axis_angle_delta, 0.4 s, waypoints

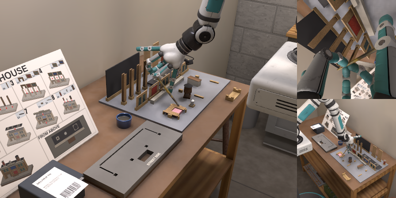R 602 -66 129, 65 26 -71, -19 97 18, 3, tips 0 -8 132, 100 -32 140, 6 8 133, -6 8 133, -100 -33 140. Base. Camera -16 952 690, 45 -74 -49, -84 -54 4

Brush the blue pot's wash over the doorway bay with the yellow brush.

position: 2.5 0.1 0.3; rotation: -0.86 -0.43 -0.27 0.1; gripper: 0.0; thumb: 0.0 0.6 -0.5; index: 0.0 0.0 0.0; middle: -0.6 -0.5 -0.6; ring: 0.4 -0.5 -0.5; little: 0.0 0.0 0.0
base: 0.0 0.0 0.0
